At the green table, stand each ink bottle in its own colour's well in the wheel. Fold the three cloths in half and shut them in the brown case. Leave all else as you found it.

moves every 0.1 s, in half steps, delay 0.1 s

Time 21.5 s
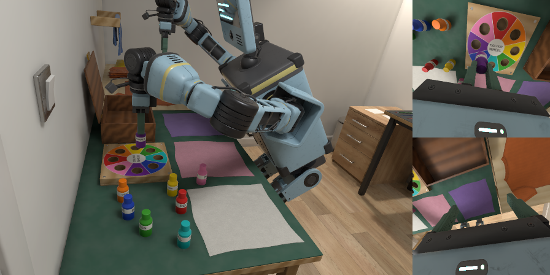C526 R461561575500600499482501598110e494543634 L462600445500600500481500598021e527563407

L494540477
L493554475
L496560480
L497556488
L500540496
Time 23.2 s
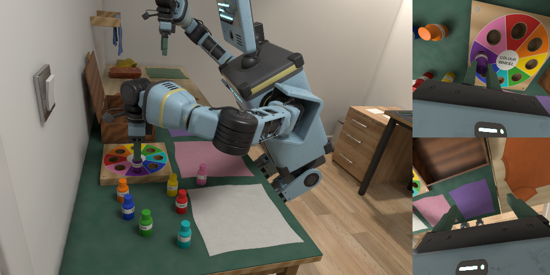C526 R461561575500600499482501598110e494543634 L461620440500600500481500598021e528573404

L500512500
L500510500
L500508500
L500508500
L500508500
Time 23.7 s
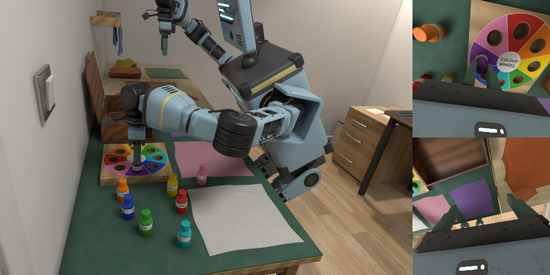C526 R461561575500600499482501598110e494543634 L460623440500600500481500598021e528574403

L500506500
L500506500
L500506500
L500500500
hold
hold
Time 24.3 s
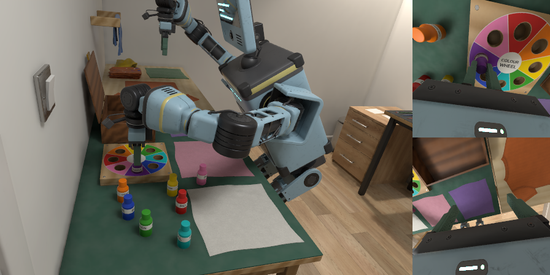C526 R461561575500600499482501598110e494543634 L460623440500600500481500598021e528574403

hold
hold
hold
L500500500500500500523
hold
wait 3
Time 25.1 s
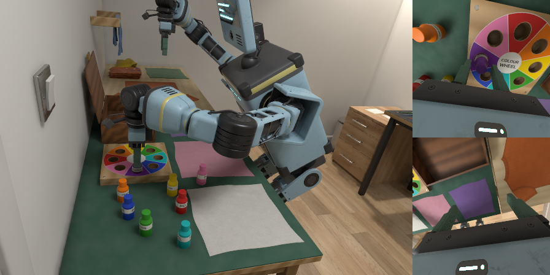C526 R461561575500600499482501598110e494543634 L460623440500600500481500598044e528574403

hold
L500488500
L500472500
L500450500
L500438496
L495440472498496500500
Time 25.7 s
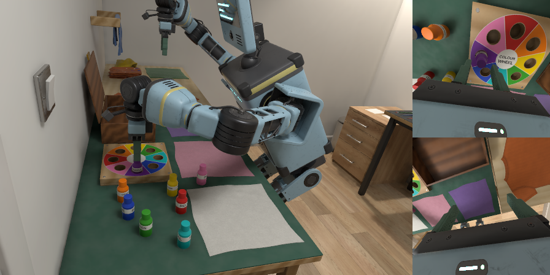C526 R461561575500600499482501598110e494543634 L461614439500600500481500598044e528571404

L492454446498490500500
L490476427500488500500
L490492419500486500500
L489502417500486500500
L488510419500486500500
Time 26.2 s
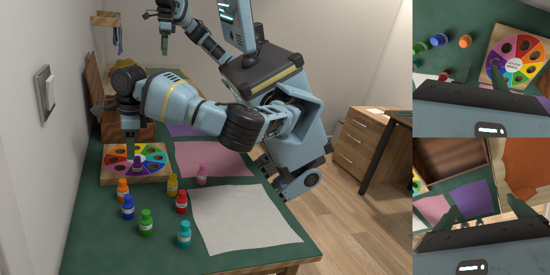C526 R461561575500600499481501598110e494543634 L458608420500600500470500595044e532569402

L492534439498490500500e507508493
L494560462498494500500
L498566480
L499560494
L500544500
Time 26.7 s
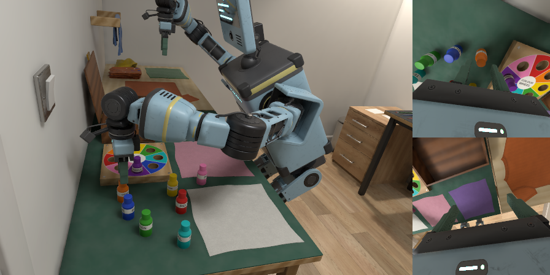C526 R461561575500600499481501598110e494543634 L457621410500600500465500593044e533574400

L500526502
L500512502
L500504500
hold
hold
L500498500500500500494
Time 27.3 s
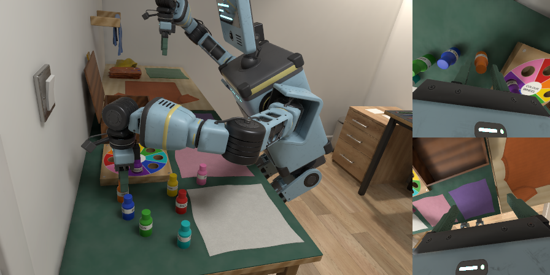C526 R461561575500600499482501598110e494543634 L457625410500600500465500593044e533576400

hold
L500500500500500500494
hold
L500500500500500500494
hold
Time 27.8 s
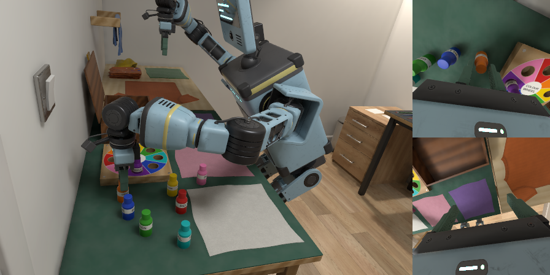C526 R461561575500600499481501598110e494543634 L457625410500600500465501593029e533576400

L500500500500500500494
hold
L500500500500500500494
hold
hold
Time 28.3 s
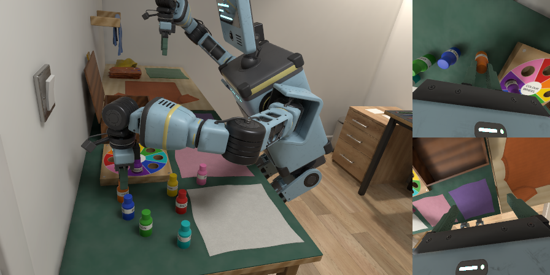C526 R461561575500600499482501598110e494543634 L457625410500600500464500593021e533576400

hold
L500488500500500500494
L500470500
L498448502
L500432502
L500420502
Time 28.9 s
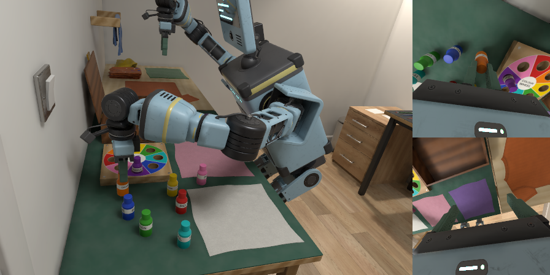C526 R461561575500600499482501598110e494543634 L457615411500600500465500594021e533572401

L499418506
L491432529500502500500e484466520
L483452554500504500500e477468527
L477476573500506500500
L476494581500508500500
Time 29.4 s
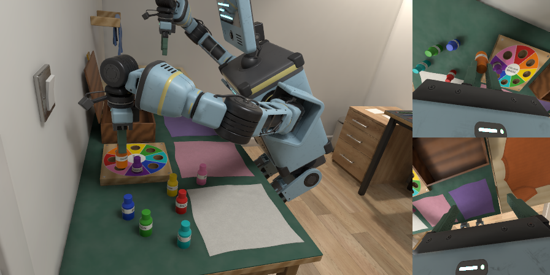C526 R461561575500600499482501598110e494543634 L454599421500600500467500594021e527564406

L475500585500508500500
L477502585500508500500
L477500585500508500500
L474500583500506500500
L474500583500506502500
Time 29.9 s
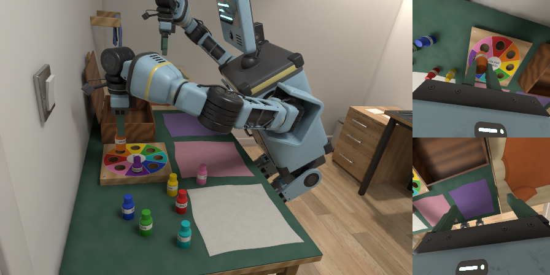C526 R461561575500600499482501598110e494543634 L447599444500600499474501597021e516563417

L477500585502508502500
L476502583502508500500
L476508579500508500500
L482532562e476506539
L488558541500502500500
